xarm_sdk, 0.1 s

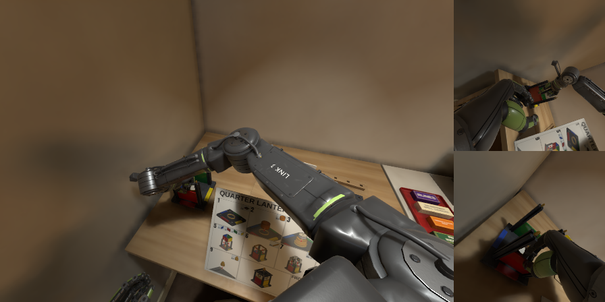R 547 -76 97, -5 -16 -99, 69 -72 8, 0, tips 14 38 124, 23 52 126, 7 53 124, -10 43 56, -22 42 51. L 273 100 151, 42 -90 8, -88 -39 26, 26, tips 15 -27 124, 21 -67 125, 4 -67 126, -12 -68 122, -27 -70 109. Base. Camera 96 -37 682, 67 -34 -66, -45 -89 0
right.set_servo_cartesian([547.0, -75.8, 96.5, 175.2, 8.4, 43.4])
right.set_gripper_position(0)
right.move_thumb(14.5, 38.5, 123.9)
right.move_index(23.5, 52.5, 125.6)
right.move_middle(6.8, 53.2, 124.2)
right.move_ring(-10.1, 43.3, 55.7)
right.move_little(-22.0, 42.1, 50.6)
left.set_servo_cartesian([272.7, 100.3, 151.1, 72.2, -74.1, 42.1])
left.set_gripper_position(227)
left.move_thumb(15.0, -26.6, 124.4)
left.move_index(20.9, -67.3, 125.0)
left.move_middle(4.1, -67.0, 125.7)
left.move_ring(-12.4, -68.1, 121.7)
left.move_little(-27.4, -69.8, 109.0)
base.move(0.0, 0.0, 0.0)

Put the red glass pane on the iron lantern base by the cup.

right.set_servo_cartesian([546.5, -75.7, 96.1, 175.3, 8.4, 43.5])
right.move_thumb(15.0, 41.0, 122.9)
right.move_index(23.5, 50.5, 125.1)
right.move_middle(6.3, 50.7, 123.2)
right.move_ring(-10.2, 43.5, 55.6)
right.move_little(-21.3, 41.3, 51.3)
left.set_servo_cartesian([272.6, 100.3, 151.1, 72.3, -74.2, 42.0])
left.set_gripper_position(226)
left.move_thumb(15.2, -26.5, 124.4)
left.move_index(20.9, -67.2, 125.5)
left.move_ring(-12.5, -67.4, 121.7)
left.move_little(-27.4, -69.7, 108.9)
